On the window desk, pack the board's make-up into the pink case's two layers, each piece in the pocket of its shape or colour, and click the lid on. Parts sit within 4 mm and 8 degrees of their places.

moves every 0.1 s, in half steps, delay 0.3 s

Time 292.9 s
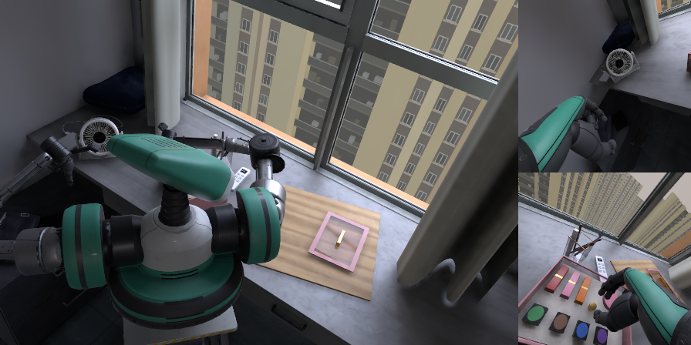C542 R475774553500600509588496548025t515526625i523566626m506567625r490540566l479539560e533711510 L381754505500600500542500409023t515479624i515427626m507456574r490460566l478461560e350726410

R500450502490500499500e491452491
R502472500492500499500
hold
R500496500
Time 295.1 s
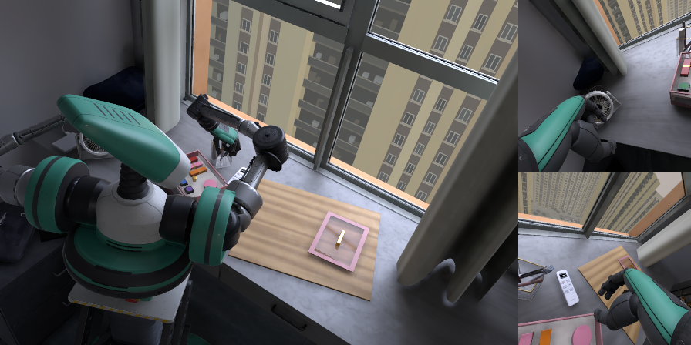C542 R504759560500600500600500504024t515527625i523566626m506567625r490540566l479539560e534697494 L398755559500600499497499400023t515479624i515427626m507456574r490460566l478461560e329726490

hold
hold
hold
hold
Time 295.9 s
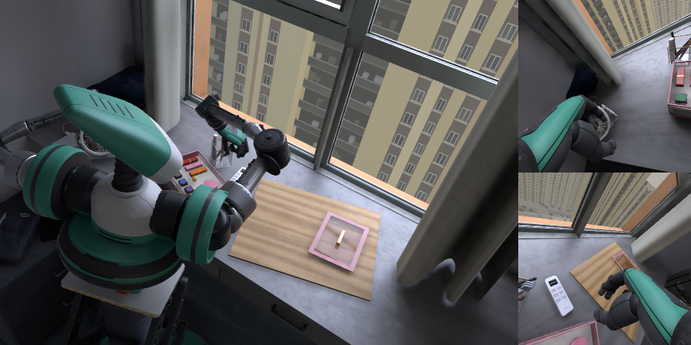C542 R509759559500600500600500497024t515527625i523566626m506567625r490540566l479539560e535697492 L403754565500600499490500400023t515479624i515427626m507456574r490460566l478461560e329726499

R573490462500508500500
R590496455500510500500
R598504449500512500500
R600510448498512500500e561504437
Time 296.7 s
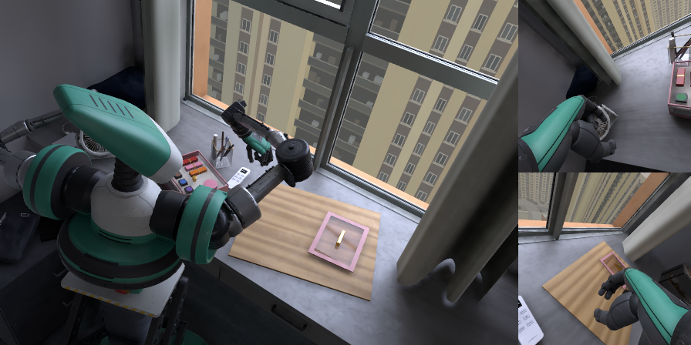C542 R536757546500600500599500487024t515527625i523566626m506567625r490540566l479539560e553693474 L403754565500600499490499400023t515479624i515427626m507456574r490460566l478461560e329726499

R598524451498510500500
R598524449498512498500
R598528449500512498500
R596532449500512498500
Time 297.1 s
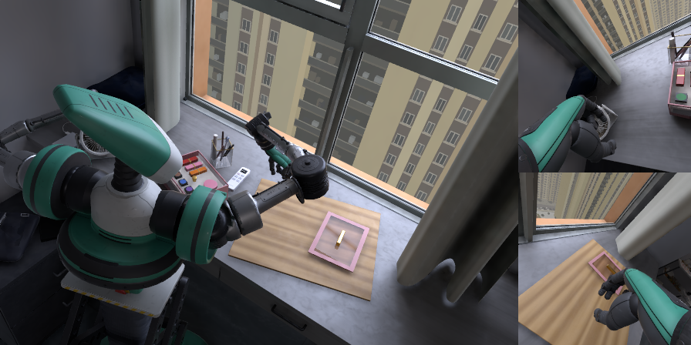C542 R556761536499600501598501479024t515527625i523566626m506567625r490540566l479539560e562697461 L403754565500600499490499400023t515479624i515427626m507456574r490460566l478461560e329726499

R596534451500512500500
R596536451500510500500
R594538453500510500500
R592544453500510498500
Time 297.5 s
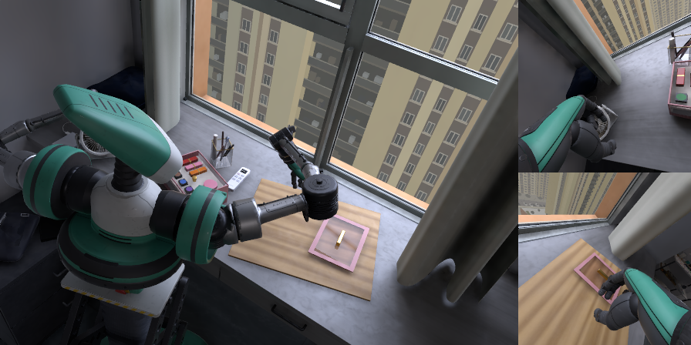C542 R576767526500600500596500471024t515527625i523566626m506567625r490540566l479539560e568703449 L403754565500600500490500400023t515479624i515427626m507456574r490460566l478461560e329726499

R590548453500512498500
R588556455500512498500
R581560458500510500500
R569568465500508498500
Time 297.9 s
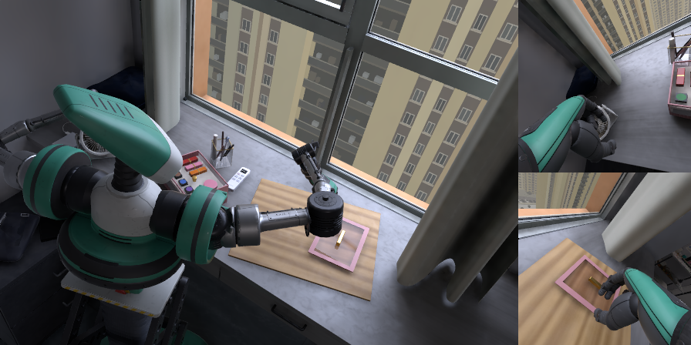C542 R595775517500600500593500464024t515527625i523566626m506567625r490540566l479539560e570708441 L403754565500600500490500400023t515479624i515427626m507456574r490460566l478461560e329726499

R552568472500506498500
R531560484
R515546493
R504526498
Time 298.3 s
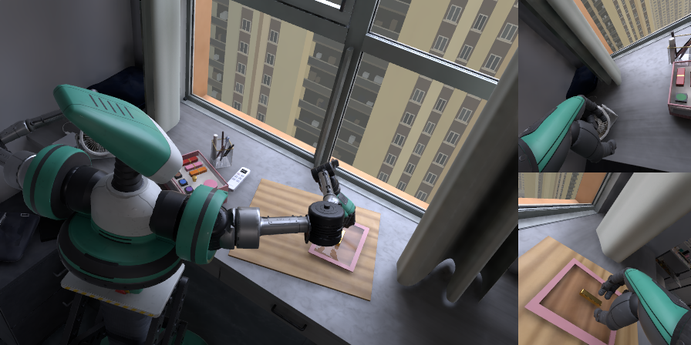C542 R610788509500600500591500458024t515527625i523566626m506567625r490540566l479539560e570712440 L403754565500600500490500400023t515479624i515427626m507456574r490460566l478461560e329726499

hold
hold
hold
hold
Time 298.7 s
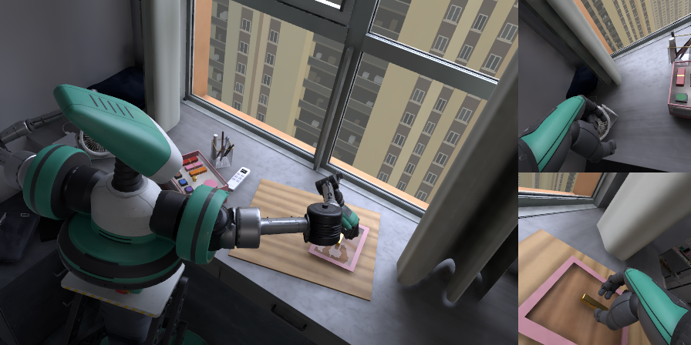C542 R613796507500600500590500457024t515527625i523566626m506567625r490540566l479539560e570714441 L403754565500600499490500400023t515479624i515427626m507456574r490460566l478461560e329726499

hold
hold
R500500498
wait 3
R500512502
R502526502
R502534502
R502532500e498516506
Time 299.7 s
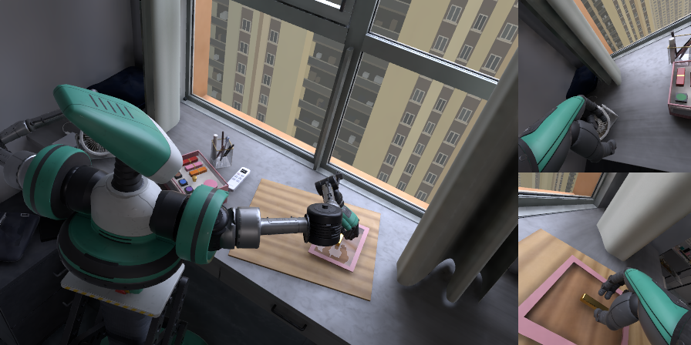C542 R613797507500600500590500457024t515527625i523566626m506567625r490540566l479539560e570714442 L403754565500600500490500400023t515479624i515427626m507456574r490460566l478461560e329726499

R500520500e500518504
Re500508500
hold
Rt499501499
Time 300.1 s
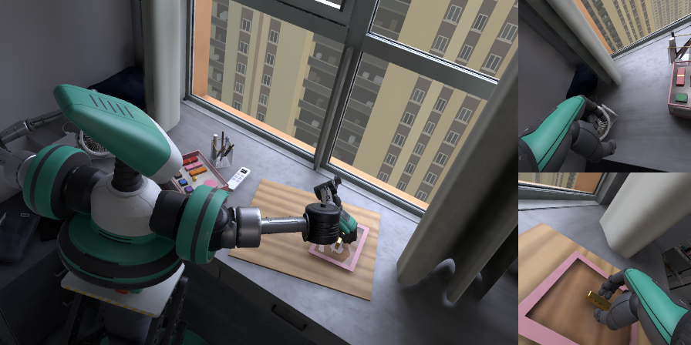C542 R614803508500600500590500457024t515527625i523566626m506567625r490540566l479539560e570717444 L403754565500600500490500400023t515479624i515427626m507456574r490460566l478461560e329726499

hold
Rt500506500i500494500m500495500
Rt500504500
Rt500504500i500493499m500495500
Rt500505500i500493499m500495500
Ri500494500m500495500
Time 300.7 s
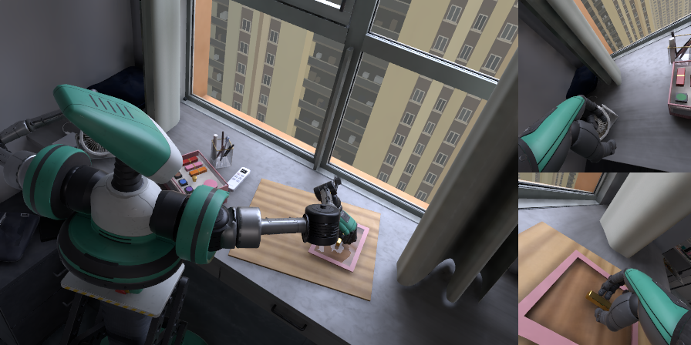C542 R614803507500600500590500457019t515530624i523564626m506564625r490540566l479539560e570717444 L403754565500600500490500400023t515479624i515427626m507456574r490460566l478461560e329726499

R500500500t500505500i500499500m500495500
Rt500505499i499497499m500498499
Rt501512496i499493497m500495497r500500498l500501498
Rt502519492i498489496m500492495r500500497l501500497
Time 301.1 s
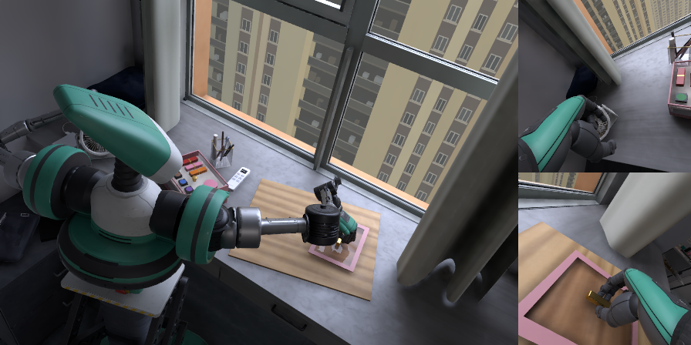C542 R614803507500600500590500457011t515533625i524559626m506559626r490540566l479539560e570717444 L403754565500600500490500400023t515479624i515427626m507456574r490460566l478461560e329726499

Rt502520492m500491495l501501497
Rt502521493i498488496m499490496r500500497l501501497
Rt502520493r500500497
Rl500500498
Rr500500497l500500498
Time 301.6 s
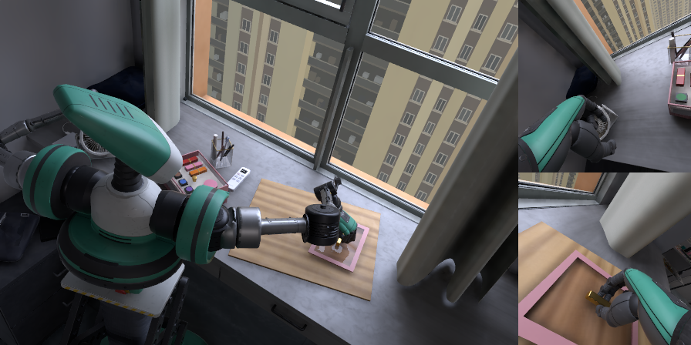C542 R614803507500600500590500457009t515535624i524558626m507558625r490540563l479539557e570717444 L403754565500600500490500400023t515479624i515427626m507456574r490460566l478461560e329726499

hold
Rr500501497l500501498
hold
hold
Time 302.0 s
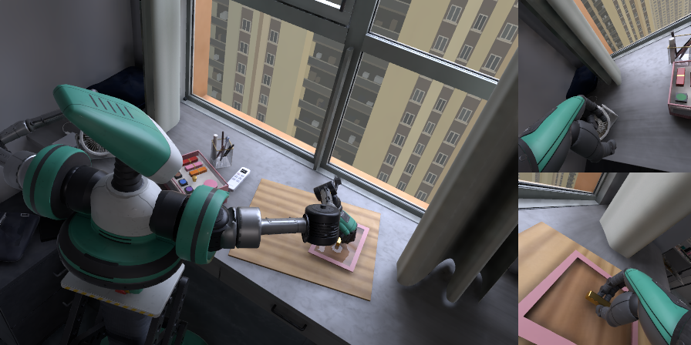C542 R614803507500600500590500457008t515534624i524558626m506558625r490540559l479540553e570717444 L403754565500600500490500400023t515479624i515427626m507456574r490460566l478461560e329726499

R500494500r499501499l500501498
R500484500
R498466500
R496450502500498500500r500502499
R484436505500496500500
R465430511500492500500
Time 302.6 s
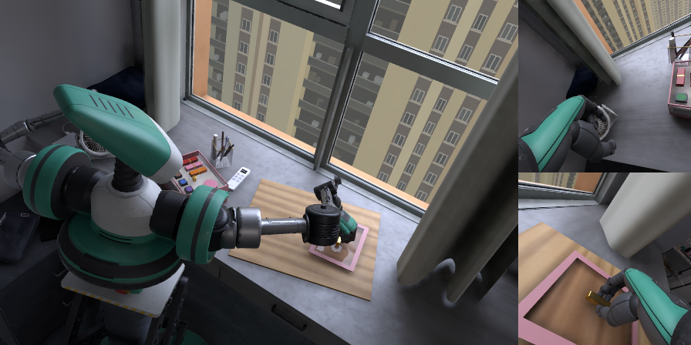C542 R614801507500600500591500458008t515534624i524558626m506558625r490542557l478542551e570716442 L403754565500600499490499400023t515479624i515427626m507456574r490460566l478461560e329726499

R442430520500488500500
R424432528500484500500
R411438533500480502500
R403446535498478502500e499482508
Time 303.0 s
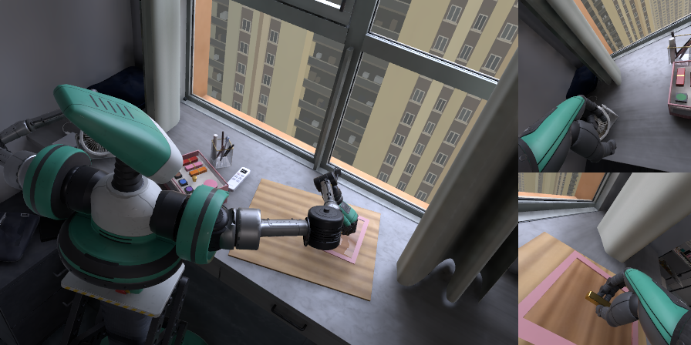C542 R609789509500600500592500461008t515534624i524558626m506558625r490543556l478542551e570714437 L403754565500600500490500400023t515479624i515427626m507456574r490460566l478461560e329726499

R399452536498478502500
R397456538500478500500
R395462538500478500500
R395464536500476500500
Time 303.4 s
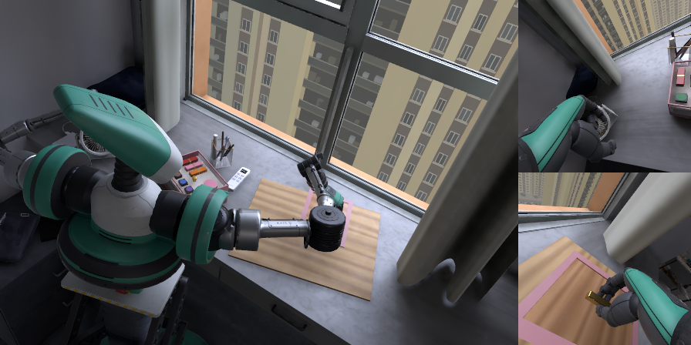C542 R591777515500600500597500474008t515534624i524558626m506558625r490543556l478542551e570711438 L403754565500600500490500400023t515479624i515427626m507456574r490460566l478461560e329726499

R395466538500476502500e493478542
R395468538500476502500e488476549
R393470540500478502500e486476555
R393472538500476502500e481478559
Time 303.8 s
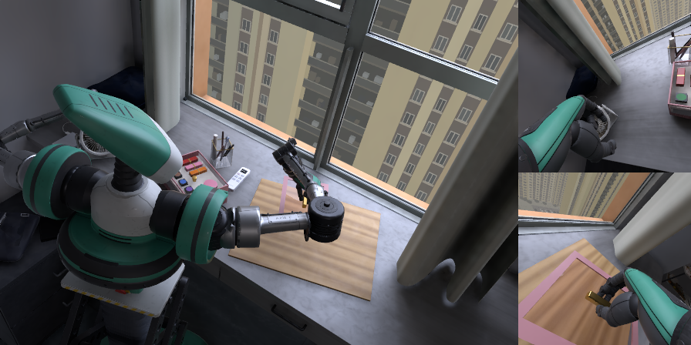C542 R570769523501600500599499490008t515534624i524558626m506558625r490543556l478542551e569708445 L403754565500600499490499400023t515479624i515427626m507456574r490460566l478461560e329726499

R393474538498476500500
R393474538500476500500
R393478538500476500500
R393478538500476502500e465480567
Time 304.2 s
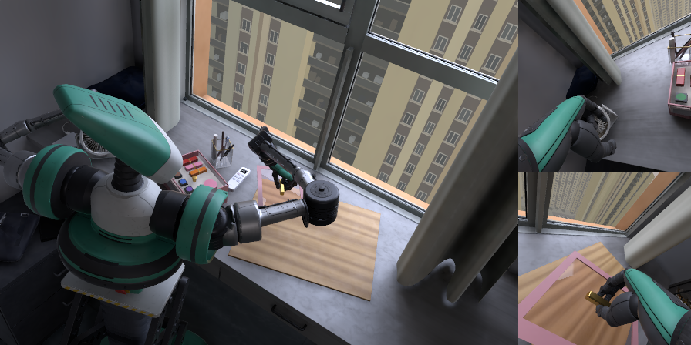C542 R549764530500600500600500506008t515534624i524558626m506558625r490543556l478542551e565704457 L403754565500600499490499400023t515479624i515427626m507456574r490460566l478461560e329726499

R393480540500476502500e457478569
R393482540500476502500e451480568
R393484538500476500500e447486566
R391484538500476500500i497488495e443488564
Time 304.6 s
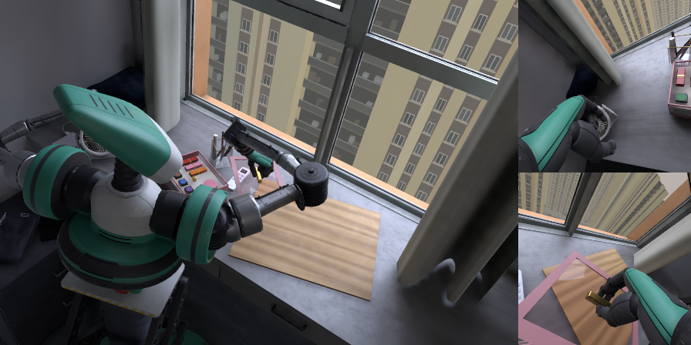C542 R527760538500600499597500522008t515534624i524558626m506558625r490543556l478542551e558700471 L403754565500600500490500400023t515479624i515427626m507456574r490460566l478461560e329726499

R391488538502476500500e439490561
R391490540502476502500e433494557
R395494538500478502500e434498553
R401496534500478502500e432496547
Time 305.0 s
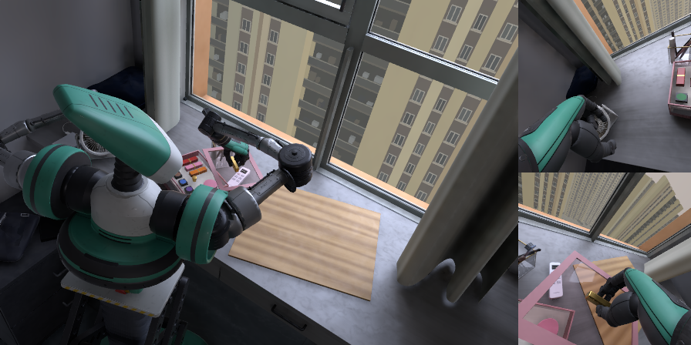C542 R505757545501600499592500538008t515534624i523558626m506558625r490543556l478542551e546697484 L403755565500600499490499400023t515479624i515427626m507456574r490460566l478461560e329726499

R413502529502480500500
R430504525502484500500
R448516518500488500500
R467524511500492502500
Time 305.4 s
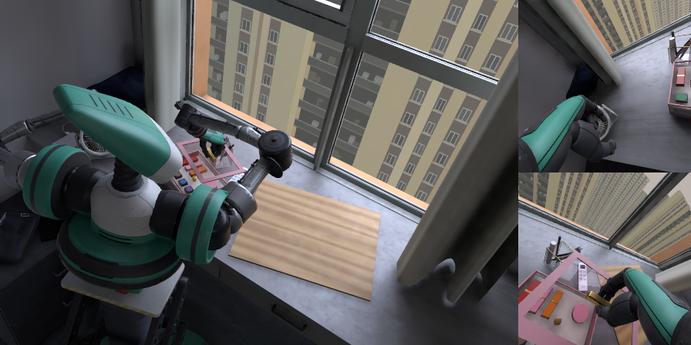C542 R484756553500600499585501552008t515534624i523558626m505558625r490543556l478542551e532697494 L403754565500600499490499400023t515479624i515427626m507456574r490460566l478461560e329726499

R484538505
R494552502502498500500
R498562500
R500566500e493526508
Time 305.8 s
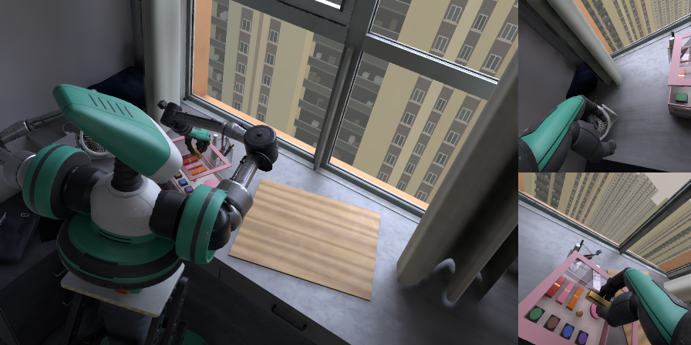C542 R474760556500600499581501558008t515534624i523558626m505558625r490543556l478542551e527700497 L403754565500600499490500400023t515479624i515427626m507456574r490460566l478461560e329726499

R502560500
R502546500
R500530498
hold
